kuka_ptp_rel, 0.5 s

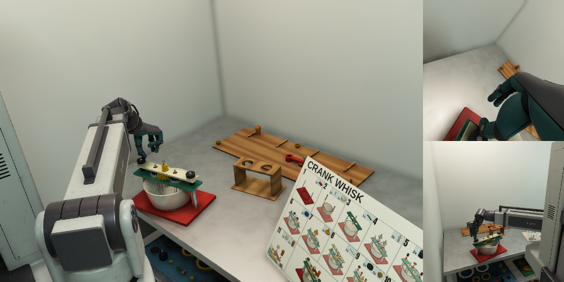R joints -63 92 40 -25 -65 45, 381 521 1012, -1 -1 -100, 92 39 -1, 33, tips 18 23 122, 23 71 124, 6 70 123, -9 31 78, -18 32 70. Torso joints 697. Base. Camera -40 -710 1701, 42 78 -47, 84 -53 -11

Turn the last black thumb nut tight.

PTP_REL {A1 11.30, A2 -0.14, A3 12.0, A4 43.92, A5 0.90, A6 -76.79}
GRIP(34.5)
SET_thumb({thumb_x 8.6, thumb_y 19.9, thumb_z 0.5})
SET_index({index_x 0.2, index_y -0.6, index_z -1.0})
